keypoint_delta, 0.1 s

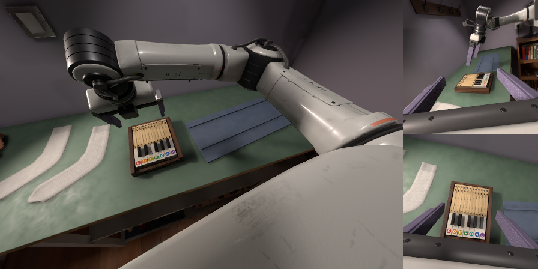R -202 306 329, -18 87 47, 93 0 36, 128. L -458 243 82, 71 12 70, 68 13 -72, 128. Base. Head -27 50. Camera 504, 0 77 64, 100 0 0

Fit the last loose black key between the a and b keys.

done
